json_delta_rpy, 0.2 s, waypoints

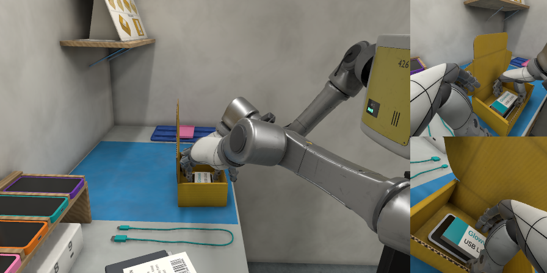R 594 -69 885, 0 0 -100, 100 8 0, 64, tips 12 11 134, 25 91 136, 6 91 135, -11 91 132. L 567 98 1001, -14 -59 -79, -90 41 -15, 91, tips 10 2 134, 25 -105 135, 7 -105 135, -12 -105 131. Base. Camera 591 745 1316, 0 -94 -34, -100 -1 3

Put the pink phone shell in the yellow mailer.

{"right": {"position": {"x": -0.8, "y": -2.4, "z": 41.8}, "thumb": {"thumb_x": 0.0, "thumb_y": -0.7, "thumb_z": -0.1}, "index": {"index_x": 0.0, "index_y": -0.5, "index_z": -0.3}, "middle": {"middle_x": -0.1, "middle_y": -0.1, "middle_z": -0.7}, "ring": {"ring_x": 0.0, "ring_y": 0.2, "ring_z": 0.0}}, "left": {"position": {"x": -0.1, "y": 0.1, "z": 0.1}, "thumb": {"thumb_x": -0.1, "thumb_y": -0.3, "thumb_z": -0.1}, "index": {"index_x": 0.0, "index_y": 0.4, "index_z": 0.0}, "middle": {"middle_x": 0.3, "middle_y": -0.2, "middle_z": 0.1}, "ring": {"ring_x": 0.0, "ring_y": 0.6, "ring_z": 0.0}}}
